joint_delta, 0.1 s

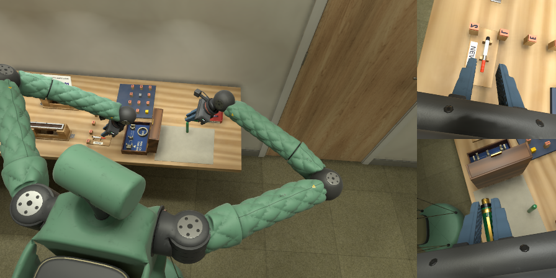R joints 79 60 -76 123 -71 59 -33, 640 -128 303, 0 68 -73, 100 0 0, 15. L joints 101 40 -129 118 -103 98 174, 626 298 79, -6 65 -76, 100 9 0, 29. Torso joints 705. Camera -223 -296 1482, 55 4 -84, 17 -98 6

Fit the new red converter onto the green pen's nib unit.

R501500501500501501501485 L487504511498491508499500 T498
